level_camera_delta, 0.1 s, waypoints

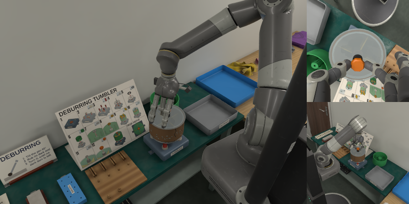R 58 769 879, 0 100 0, -45 0 -89, 29, tips 0 -28 175, 30 98 175, 0 24 178, -30 98 175. Base. Camera 1812, 0 64 77, 100 1 0

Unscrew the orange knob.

R500499500500452500486t500526490i500500500m500462482r500500500 B501500500
